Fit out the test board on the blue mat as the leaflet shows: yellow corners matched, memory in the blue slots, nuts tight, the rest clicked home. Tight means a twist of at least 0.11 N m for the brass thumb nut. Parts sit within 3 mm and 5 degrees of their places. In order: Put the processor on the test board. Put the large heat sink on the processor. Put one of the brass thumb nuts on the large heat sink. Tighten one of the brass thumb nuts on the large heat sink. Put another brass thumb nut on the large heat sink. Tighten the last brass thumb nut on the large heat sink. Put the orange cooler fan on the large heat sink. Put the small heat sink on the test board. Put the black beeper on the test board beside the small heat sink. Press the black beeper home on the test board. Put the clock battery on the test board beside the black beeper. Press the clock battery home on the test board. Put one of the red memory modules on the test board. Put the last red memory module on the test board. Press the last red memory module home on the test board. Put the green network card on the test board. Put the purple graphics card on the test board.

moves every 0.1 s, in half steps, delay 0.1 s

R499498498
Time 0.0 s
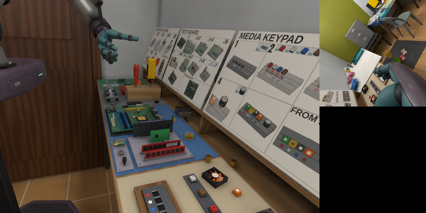C522 R471513406590513458456527415096t515488623i521606624m504606625r487607622l472604602e388433430

B498499505
B493496519
B485493538
R492498496 B479490555
B475488564
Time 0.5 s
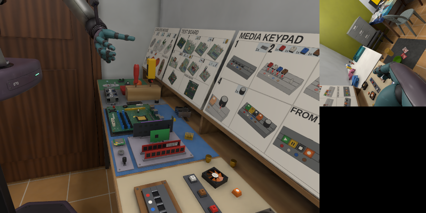C522 R466513411592513464462527412096t515488623i521606624m504606625r487607622l472604602e383433430

B475487567
B476487562
B481490550
B487494533
hold
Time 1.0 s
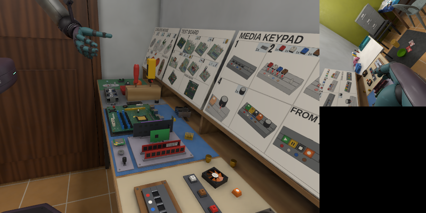C522 R446512425598513484481527406096t515488623i521606624m504606625r487607622l472604602e361433427

hold
hold
hold
hold
hold
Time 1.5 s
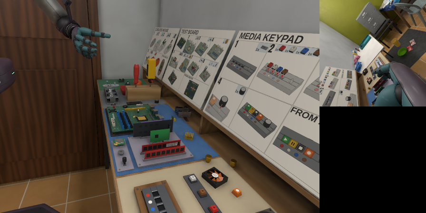C522 R446513426598513485482527406096t515488623i521606624m504606625r487607622l472604602e359433426

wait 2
Rm500498500
Ri498500500m500481499r500489501l500498501
Ri496500500m500456485r500458494l502476507
Ri495500500m502446462r502437467l506446496
Rm502460457r503451448l507440468
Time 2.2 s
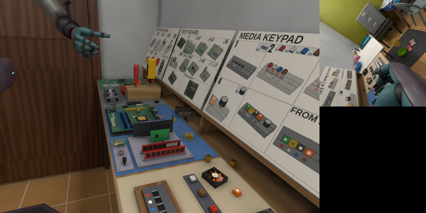C522 R446513426598513485482527406085t515488623i518605624m504571617r487575620l473588608e359433426

Ri498500500m502484470l505463455
Rl501490466
Rm500499494l500500486
Rm500500496r500500495l500501494
Rm500500497
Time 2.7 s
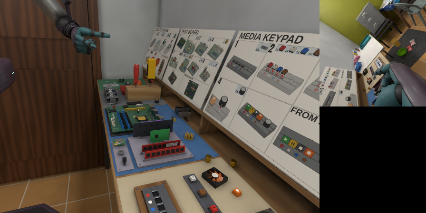C522 R446513426598513485482527406072t515488623i515605624m506544577r490540570l478538562e359433426

R503502495502502499500r500500498
R507504489506504500500r500500499
R516508484513508500500
R522512476519512500500e527494492
R529518472527516500500e536494489
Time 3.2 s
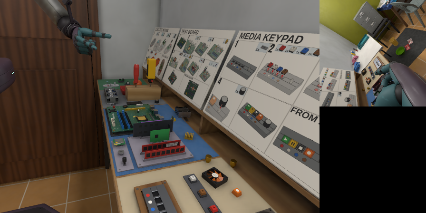C522 R447513425598514483479531407072t515488623i515606624m506544575r490540566l479539560e359433426

R535520466531518499500e543492484
R542524461537522497500e546492481
R546524454542526495500e552492477
R549526449546530492500e554490471
R553524443551534490500e556490465
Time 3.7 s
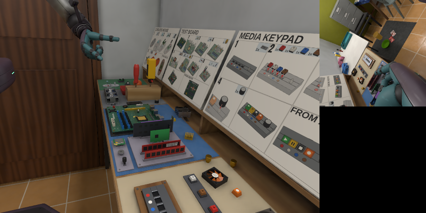C522 R455518417594517472467553422072t515488623i515606624m506544575r490540566l479539560e368431423

R559524440555538487500e558490459
R563520434558542484500e558488452
R566516429559544479500e557488447
R566510425562548476500e551486442
R556508426569556472500e542484434
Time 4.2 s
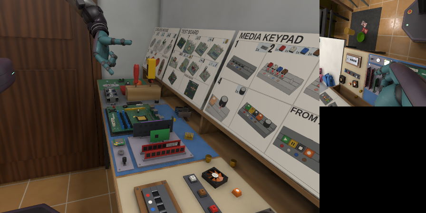C522 R468523404586522453457581460072t515488623i515606624m506544575r490540566l479539560e380429415

R538506434583572465500e527478420
R514502452597588461500e509472409
R493494471609604459500e488468401
R480482490614612462500e467466401
R477468505614616464500e452468408
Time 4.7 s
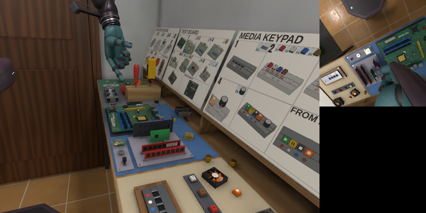C522 R472525393558542430480590538072t515488623i515606624m506544575r490540566l479539560e385425399

R482452516611616467500e441472418
R492438521606612471500e434478431
R502426518600604473500e429484443
R507416515593596475500e429488455
R512410511585588477500e428490466
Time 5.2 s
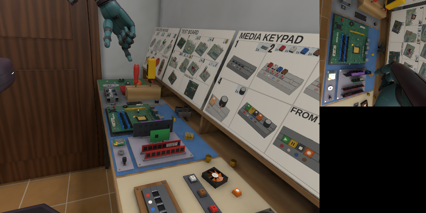C522 R469516397520584450549536580072t515488623i515606624m506544575r490540566l479539560e374419383

R513412507577578480500
R513416502570568482500
R511424496560558485500
R511434494550548486500
R508448493539536490500
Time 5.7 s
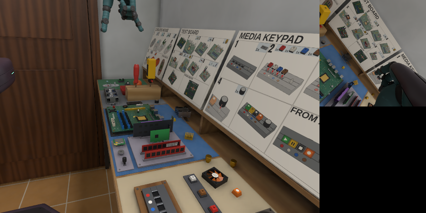C522 R471499400516598490586491550072t515488623i515606624m506544575r490540566l479539560e361418378

R505460494527526492500
R503476495517516495500
R501486497
R499496498
hold
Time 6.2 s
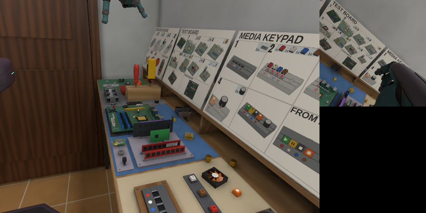C522 R473492400520598504592480534072t515488623i515606624m506544575r490540566l479539560e355418377

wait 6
R499504496
R499512496e499514504
R497526497e499528504
R499538498e499542503
R498548501e500550500
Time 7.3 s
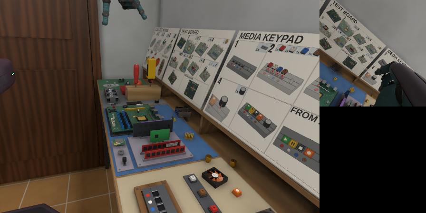C522 R472494399520598504592480534072t515488623i515606624m506544575r490540566l479539560e355420377

R500558500e502554499
R499568498e504556501
R499564498e504556501
R499558498e502554499
R497552499e500554500
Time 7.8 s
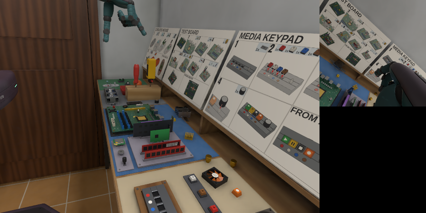C522 R473507400520598503592480534072t515488623i515606624m506544575r490540566l479539560e356430377

R497554499e500554500
R497552499e500554500
R499550498e500554500
R499552498e500554500
R499552498e500554500
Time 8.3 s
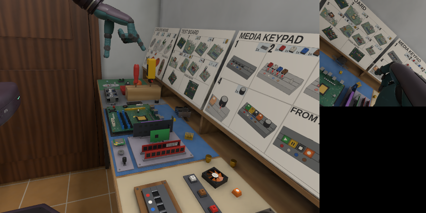C522 R472518400520598503592480534072t515488623i515606624m506544575r490540566l479539560e356441377

R499554498e500554500
R499552498e500554500
R499554498e500554500
R497552499e500554500
R497552499e500554500
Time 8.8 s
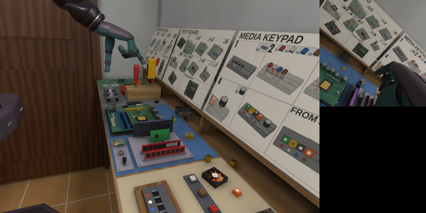C522 R473529399520598503592480534072t515488623i515606624m506544575r490540566l479539560e356453377

R497552499e500554500
R499554498e500554500
R499552498e500554500
R499552498e500554500
R499552498e500554500
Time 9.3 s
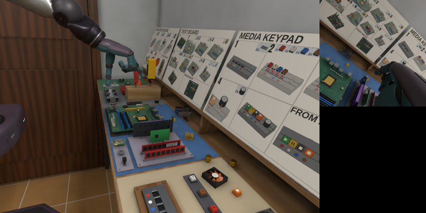C522 R472540399520598503592480534072t515488623i515606624m506544575r490540566l479539560e356464377

R499552498e500554500
R499552498e500554500
R499550498e500554500
R497546499e498554501
R497536499e496550501
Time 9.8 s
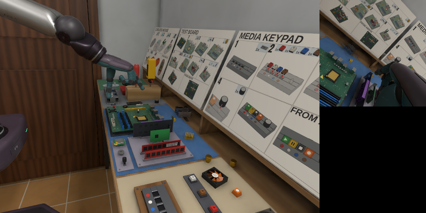C522 R472551399520598503592480534072t515488623i515606624m506544575r490540566l479539560e356475377

R499524498e496536501
hold
hold
hold
Rt500501500i500499500
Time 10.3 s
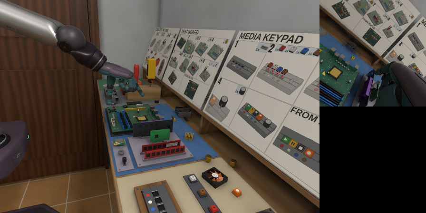C522 R473556399520598504592480534072t515488623i515606624m506544575r490540566l479539560e355482378

R498498492501500502500t500504501i500497501m500500499
R495496485501500504500t500514503i500486503m500500498r500501498l500500498
R493494473504502505500t500502501i500498501m500499500r500501500l501500500
R493496464504504505500t500501500i500499500m500500501
R494498460504504505500m500500501r500500501l500500501
R494500460504504505500t500503500i500497500
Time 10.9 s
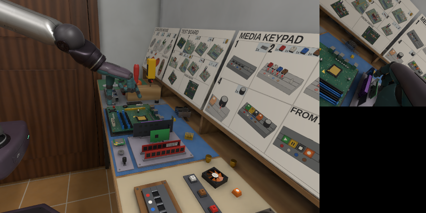C522 R472555396517598505593482533063t515493625i515600626m506543574r490541566l479539559e355482378

R492504463502502506500
R493508464504502507500t500503500i500496500
R495514470502502508500t500503500
R496518474504504507500i500497500
R496522480502504506500t500517501i500483501m500500498r500500498l500500498
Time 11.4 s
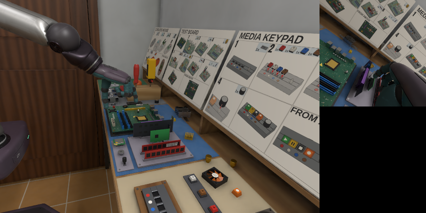C522 R470556389513599507594485531056t515498625i515594626m506544574r490540566l479539560e355482378

R496528482502504506500t500503500i500496499m501500500r499500500l501500500
R498532486502504506500t500500499i500499496m500500501
R499536490504504507500t500497497i500502492m500500501r500500501l500500501
R500538492504504507500t500501496
R500540494504504507500t500504493i500497493
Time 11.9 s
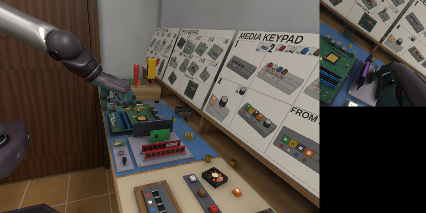C522 R470562386509599508595489528046t515504624i515586622m506544574r490540566l479539560e358481378

R498540494502502506500t500504493
R498540494502502506500t500504492i500496493
R498540494502502506500t500505491
R498540494504504507500t500507499i500494499m500500499r500500499l501500499
R498540494504504507500t500502497i501497496m500500499r500499500l501500500
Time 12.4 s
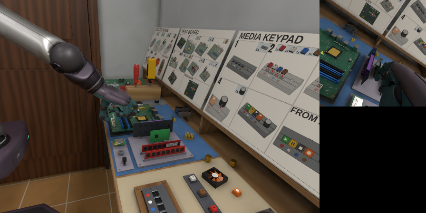C522 R470570384504599510596493526036t516511613i516581611m506544574r490540566l478539560e363482377

R498540494502504508500t499503500i500497499r500500499
R500538494502504506500t500511497i501491497m500500498r500500498l500501498
R500540494502504506500t500503495i500497498m500500501r500500501l500501500
R498540494504504505500i500499498r500500501l500500501
R499540496504502505500i500500499
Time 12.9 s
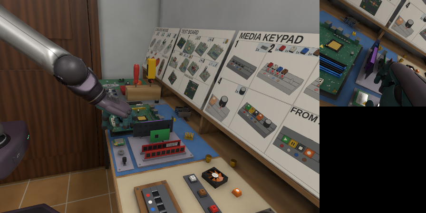C522 R470579383500599512597497523021t516521609i517572608m506544573r490540565l479540558e369482377

R499540498502502506500t501503499i500499500
R499538498t501505499i501494499m500500498r500500498l500500499
R497528499t501502500i500499500m500500499r499500500l500500499
Rt500502499i500496499r500500499
R497504499t501508498i501493497m500500497r500501498l500500498
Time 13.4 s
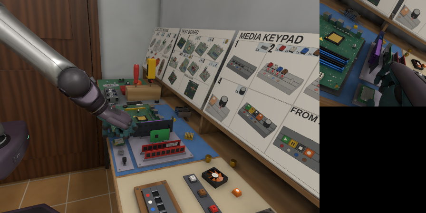C522 R470587383497599513598501521019t517522606i517569607m506544573r490540565l479539559e375483376

Rt500500501i500502501m500500501r500500501l500500501
Rt500498501
hold
R498504501
R499512503502502499500
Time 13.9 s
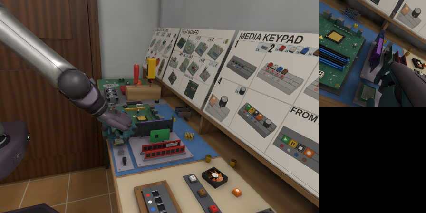C522 R469587383497599513598501521020t517523606i517571608m506544574r490540566l478539560e376483376

R497518503
R497520503
R499518503
hold
R500506500
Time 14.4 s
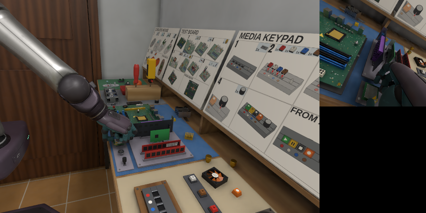C522 R469591384497599514598500520020t517523606i517571608m506544574r490540566l478539560e377483375

hold
R497500499
hold
Rt500505500i500495500
hold
Rt501504500i501495500
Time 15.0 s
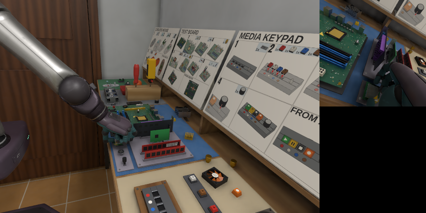C522 R469592384497599514598500520017t517525606i517569608m506544574r490540566l478539560e378483375

Rt500499500i500498499
Rt500502499i501496498m500500498r500500498l501500498
Rt500505498i501494497m500500497r500500497
R499494498m500500497r500500497l501500497
R499484498t500507498i501493497m500500497r500500497
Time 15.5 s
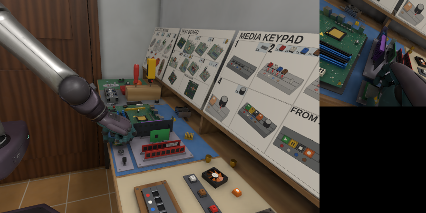C522 R469591384497599514598500520017t517524606i517569608m506544571r490540564l479539558e378483375

R499472498m500500497r500500497l501500497
R499464496m500500497r500500497
R499468496m500500497r500500497l500500498
R499478496m500500497r500501497l500500498
hold
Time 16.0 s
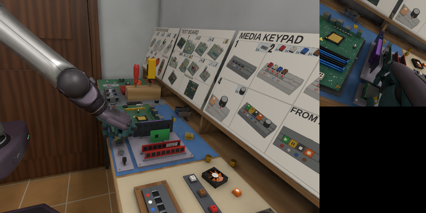C522 R469586383497599514598500521017t517525607i517568608m506544567r490540560l479539554e375483376

Rm500500497r500501498l500501498
hold
hold
R500490500499504498500m500501499r500501499l500501499
R501480504499508498500
R501466510497520497500
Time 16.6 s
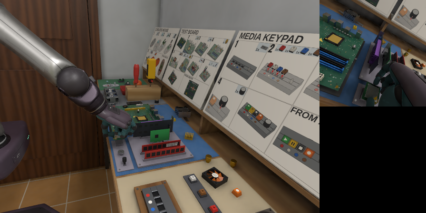C522 R469585383497599514598500520017t517525607i517568608m506544563r490541557l478541552e373483376

R503456516496530495500r499501499l500501499
R503454522496538493500
R506454525498540492500
R508462531498540494500
R511470536501542496500
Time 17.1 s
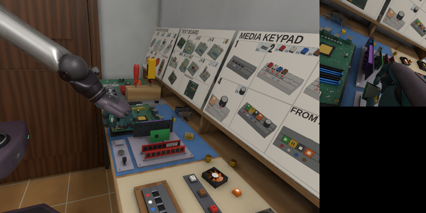C522 R470578386503599512600497500017t517525607i517568608m506545563r490542556l478542551e366482378

R513478542501542497500
R517486547501546497500
R521492554502548499500
R523496560504550499500
R524498562504550499500e542506539
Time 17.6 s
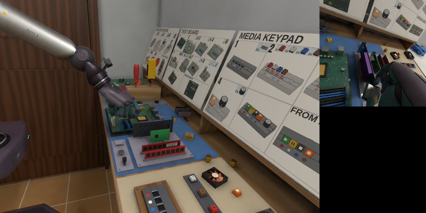C522 R473574396508599511595496471017t517525607i517568608m506545563r489542556l478542551e366482380

R522498562504550499500
R520498563504548501500
R520498565504548501500
R520500563504548501500
R520500565504550501500
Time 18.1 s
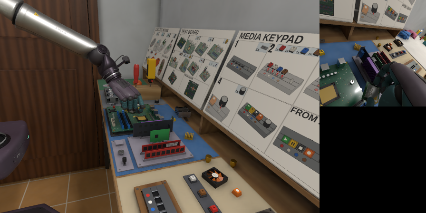C522 R478573409511599510580497439017t517525607i517568608m506545563r489542556l478542551e375484389

R519502561504550501500
R521508559504548501500
R518516551505548503500
R514530544503548503500
R511540536504548505500
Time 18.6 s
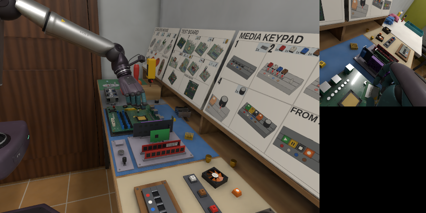C522 R483575423514599508551500414017t517525607i517568608m506545563r489542556l478542551e388490404

R509550529504542505500
R507550521504536505500
R504546511
R502536506501512502500
R500522500
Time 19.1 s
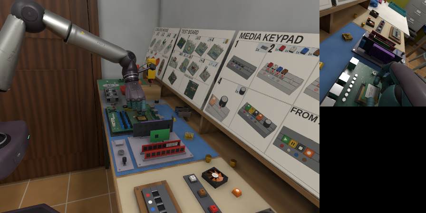C522 R484584428513599507527503404017t517525607i517568608m506545563r489542556l478542551e396497412

hold
hold
hold
R501502496
R501506496
R501510496500498500500
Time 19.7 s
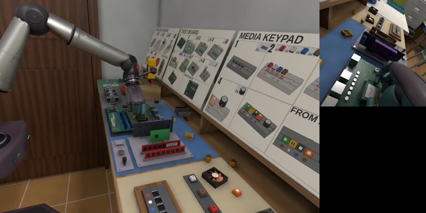C522 R485587428513599506526503403017t517525607i517568608m506545563r489542556l478542551e397498413

R501512496
R499512496
R499510498
hold
hold
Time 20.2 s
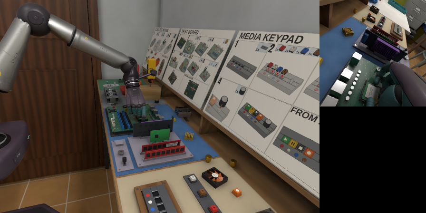C522 R485589428513599506527503404017t517525607i517569608m506545563r489542556l478542551e398499414

Rt499505498i501494498r500501500
Rt500502499i501498499r500501500
Rt500499500i500501500r500499500
Rt500498500i500502500r500499500
R499498496
R499488496m500500501l500500501
R499474496
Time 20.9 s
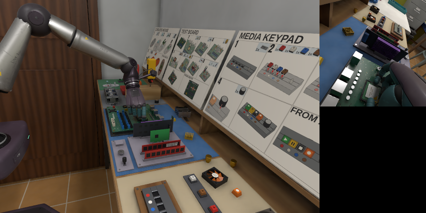C522 R485590428513599506527503404019t517523606i517570608m506545563r490542556l478542551e398499414

R499452498m500499504r500499504l501499503
R499436498m500499507l500499503
R499438498m500499507r500499507l501498505
R497450497m500500506l500500503
Rr500500504l500500502
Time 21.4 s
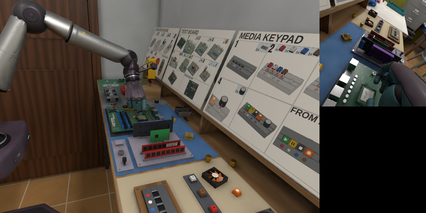C522 R485580428513599506527503404019t517523606i517571608m506543571r490540562l478540556e395496411

R499486498m500500502r500500502l500500502
Rm500500501r500500502
R499498498
Rl501500501
hold
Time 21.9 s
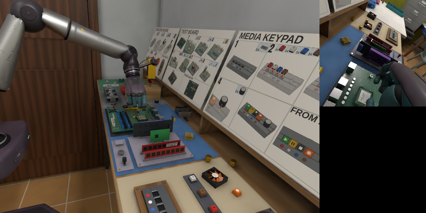C522 R485578428513599506527503404019t517523606i517571608m506543574r490540566l478540558e395496411

Rt500500501i500501502m500500501
Rt501495508i500508510m499501512
Rt502483516i501521516m498514535
Rt499472515i504528513m499537546l500499501
Rt500472508i505524505m501557536
Rt498482501i505512500m502546515
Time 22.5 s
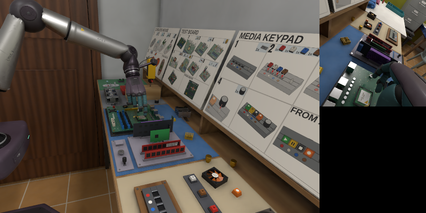C522 R485578428513599506527503404068t518500624i519598625m504568619r490540566l478539559e395496411

Rt498492499i503504499m502527502
hold
hold
R507494502501500497500t499503501i501500500m500498500
R520488510501502491500t499504501i501500500m500496499
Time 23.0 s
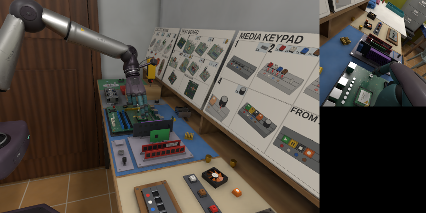C522 R485578428513599506527503404096t515488623i523602626m507606626r490540566l478539560e395496411

R543484522503502482500t500508502m500499500
R561484535505502475500t500504501i500499500m500497500
R575486544506502471500t500504501i500502499m500498500
R580490548507502468500t500506501i500501500m500496500r500500498l501500498
R583494549506502467500t500502500i500502499m500495500r500499500l501500500e536542535
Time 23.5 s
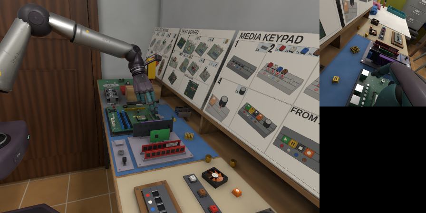C522 R496575434526596508525502403089t515496625i523597627m507601625r490540566l478539560e397499415

R583500549506502467500t500501499i500496499m500495500r500500501
R583504549506502467500t500500499i500499499m500495500r500500501l500500501
R583510549506502467500t500502499i500499499m500495500
R582516548506502467500t500504500i500497500
R577522545507502468500i500496500
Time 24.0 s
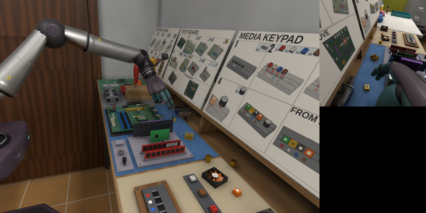C522 R514575445547587512524500403080t515500624i523596626m506593625r490540566l479539560e405509422

R563526533505502477500i501500500
R544526520503500484500t500506500i500499500m500497500r500500499l500500499
R523518507502500493500t500501500i500500499m500499500r501500500l501500500
Rt500505500i500496500m500497500r500500499l500500499
R502500499t500497500i500499500m500501500r500500501l500500501
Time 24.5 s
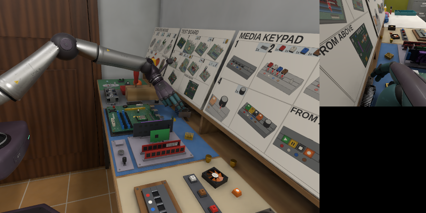C522 R525580451558580514523500403072t515504625i524593625m506590625r490540566l479539559e411520429

R499498498
Rm500502500
hold
hold
hold
R499496496
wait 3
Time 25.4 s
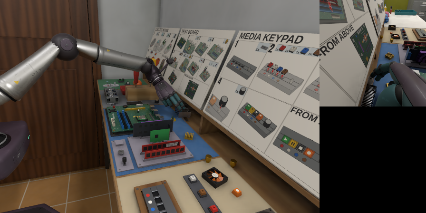C522 R525580451558580514523500403074t515502625i524592625m506591625r490540567l479539560e411520429

R506508498
R513516500
R521530502
R524536503501502497500
R522532504
R517524501
